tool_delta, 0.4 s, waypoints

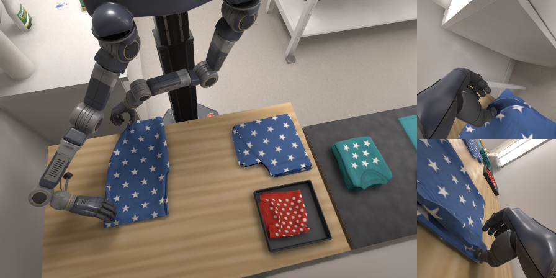R -384 1003 117, 33 88 -35, 94 -31 13, 36, tips 15 21 124, 21 72 125, 4 72 125, -13 73 122, -28 74 110. L -363 1000 524, -4 94 -34, 95 -7 -29, 30, tips 15 -24 124, 21 -69 125, 4 -69 125, -12 -69 122, -28 -71 109. Base. Camera 1852, 1 92 40, 100 -1 0

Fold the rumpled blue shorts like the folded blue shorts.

R499497497500500500501t500499501i500500500m501500500r500500500l500500500 L501497497500500500499t500500500i500501500m500500500r500499500l500500500
